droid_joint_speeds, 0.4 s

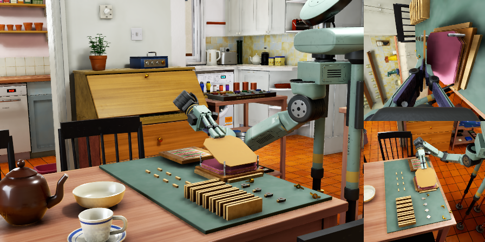R joints 56 54 -53 109 -55 102 -141, 600 82 882, -35 84 -42, 16 -39 -91, 3. Torso joints 544. Base. Camera 946 1600 1199, -14 -98 -16, -99 15 -2

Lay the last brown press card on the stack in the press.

[0.01, -0.04, -0.02, 0.00, -0.03, 0.01, -0.03, 0.86, 0.000, 0.000, 0.000, 0.000]
